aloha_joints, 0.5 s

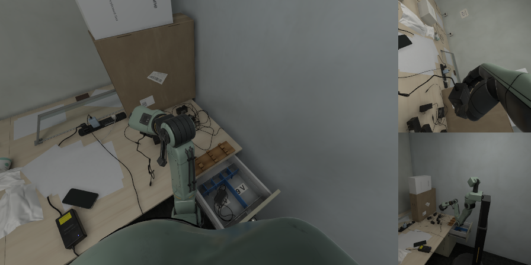R joints 35 19 144 36 -104 -48, 539 -166 562, 51 -31 -80, 78 55 29, 46, tips 19 23 149, 31 88 150, 9 88 150, -14 51 67. Torso joints 642. Base. Head -39 50. Camera 90 -48 1040, 49 -40 -77, -63 -78 0
[0.613, 0.333, 2.505, 0.634, -1.819, -0.837, 0.40, 0.019, 0.023, 0.149, 0.031, 0.088, 0.150, 0.009, 0.088, 0.150, -0.014, 0.051, 0.067, 0.642, 0.000, 0.000, 0.000, -0.680, 0.881]

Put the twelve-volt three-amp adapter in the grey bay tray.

[0.645, 0.649, 2.488, 0.868, -1.932, -0.693, 0.27, 0.021, 0.052, 0.142, 0.029, 0.073, 0.147, 0.008, 0.074, 0.145, -0.014, 0.051, 0.067, 0.642, 0.000, 0.000, 0.000, -0.680, 0.881]
